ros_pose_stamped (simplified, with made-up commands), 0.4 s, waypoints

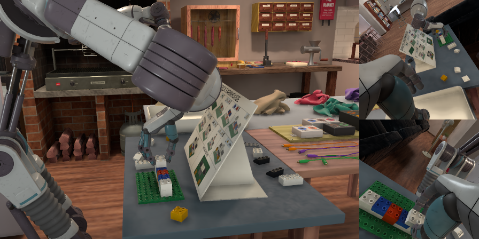R 326 -251 851, 1 0 -100, -96 27 -1, 25, tips 21 34 153, 34 79 155, 8 80 154. L 581 297 1107, 0 0 -100, -1 100 0, 46, tips 21 -25 153, 33 -91 155, 9 -91 154. Base. Camera -4 -1130 1224, 40 88 -26, 91 -42 -2
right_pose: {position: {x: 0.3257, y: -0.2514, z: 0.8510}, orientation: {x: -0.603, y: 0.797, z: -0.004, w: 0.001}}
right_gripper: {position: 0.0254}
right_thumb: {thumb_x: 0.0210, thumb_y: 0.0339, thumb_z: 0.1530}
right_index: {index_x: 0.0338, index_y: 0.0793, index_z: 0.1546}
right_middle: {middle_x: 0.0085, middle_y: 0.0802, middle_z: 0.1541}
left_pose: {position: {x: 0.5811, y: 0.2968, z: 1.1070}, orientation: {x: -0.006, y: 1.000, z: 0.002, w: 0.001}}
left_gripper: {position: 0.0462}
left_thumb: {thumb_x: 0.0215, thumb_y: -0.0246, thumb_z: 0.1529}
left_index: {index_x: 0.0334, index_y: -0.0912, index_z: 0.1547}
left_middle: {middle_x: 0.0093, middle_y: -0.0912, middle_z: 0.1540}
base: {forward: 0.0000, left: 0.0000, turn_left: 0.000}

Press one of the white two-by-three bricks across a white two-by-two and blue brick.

right_pose: {position: {x: 0.3249, y: -0.2533, z: 0.8350}, orientation: {x: -0.600, y: 0.800, z: 0.002, w: 0.001}}
right_gripper: {position: 0.0110}
right_thumb: {thumb_x: 0.0241, thumb_y: 0.0618, thumb_z: 0.1442}
right_index: {index_x: 0.0318, index_y: 0.0642, index_z: 0.1501}
right_middle: {middle_x: 0.0078, middle_y: 0.0671, middle_z: 0.1491}
left_pose: {position: {x: 0.5810, y: 0.2963, z: 1.1068}, orientation: {x: -0.006, y: 1.000, z: 0.002, w: 0.001}}
left_gripper: {position: 0.0461}
left_thumb: {thumb_x: 0.0217, thumb_y: -0.0247, thumb_z: 0.1530}
left_middle: {middle_x: 0.0093, middle_y: -0.0910, middle_z: 0.1540}
